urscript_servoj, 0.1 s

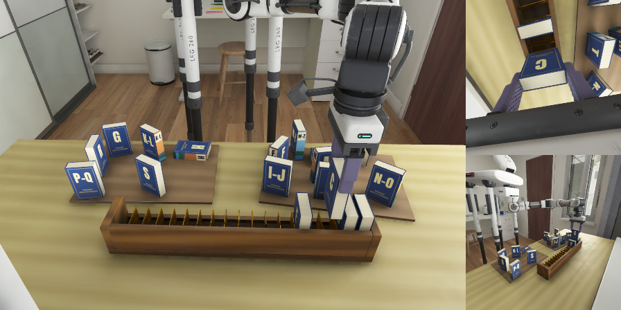R joints -33 95 88 71 86 94 70, 864 -28 921, 1 0 -100, -95 32 -1, 60. Torso joints 602. Base. Camera 1212 -307 1259, -78 21 -59, 27 96 -2
servoj([-0.5814, 1.6638, 1.5279, 1.2473, 1.5007, 1.6331, 1.2263])
rq_move(116)
set_torso([0.602])
set_base([0.000, 0.000, 0.0000])

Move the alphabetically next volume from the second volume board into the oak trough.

servoj([-0.5842, 1.6200, 1.5574, 1.2526, 1.5258, 1.5922, 1.2269])
rq_move(132)
set_base([0.000, 0.000, 0.0001])
